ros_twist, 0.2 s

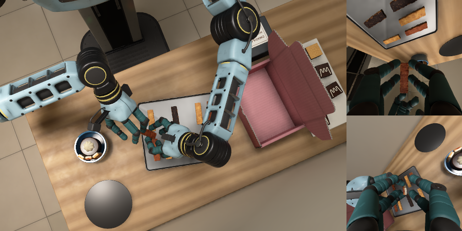R 471 -50 205, 63 8 -77, -55 -66 -52, 20, tips 19 -18 131, 19 18 131, -19 18 131, -19 -18 131. L 497 1 145, -40 -48 -78, 77 -63 -1, 15, tips 19 16 131, 19 -15 131, -19 -16 132, -19 16 131. Base. Camera 572 14 1060, -12 6 -99, 36 93 1

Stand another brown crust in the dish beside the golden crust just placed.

right_twist: {linear: {x: 0.022, y: 0.027, z: -0.064}, angular: {x: 0.00, y: 0.00, z: 0.00}}
right_gripper: {position: 0.014}
right_thumb: {thumb_x: 0.000, thumb_y: 0.025, thumb_z: 0.000}
right_index: {index_x: 0.000, index_y: -0.028, index_z: 0.000}
right_middle: {middle_x: 0.000, middle_y: -0.026, middle_z: 0.000}
right_ring: {ring_x: 0.000, ring_y: 0.023, ring_z: 0.000}
left_twist: {linear: {x: 0.000, y: 0.000, z: 0.000}, angular: {x: 0.00, y: 0.00, z: 0.00}}
left_gripper: {position: 0.015}
left_thumb: {thumb_x: 0.000, thumb_y: 0.000, thumb_z: 0.000}
left_index: {index_x: 0.000, index_y: 0.000, index_z: 0.000}
left_middle: {middle_x: 0.000, middle_y: 0.007, middle_z: -0.002}
left_ring: {ring_x: 0.000, ring_y: -0.005, ring_z: 0.000}
cmd_vel: {linear: {x: 0.000, y: 0.000}, angular: {z: 0.00}}
